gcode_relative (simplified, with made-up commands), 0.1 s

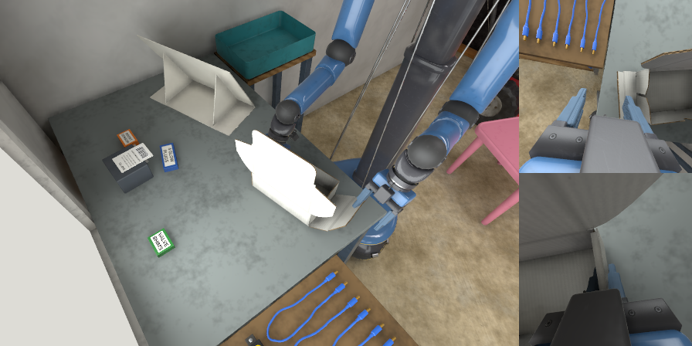R 585 -131 878, 49 6 -87, 12 -99 0, 13. L 539 228 1005, 38 -9 -92, -11 -99 5, 68. Base. Camera 1009 318 1720, -39 -44 -81, -74 67 0

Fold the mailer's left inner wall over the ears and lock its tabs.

T1 G91 G1 X0.0 Y0.0 Z0.0 A0.0 B0.0 C0.0 S8.2
T2 G91 G1 X2.7 Y8.3 Z-1.7 A-0.9 B-0.6 C3.5 S68.3
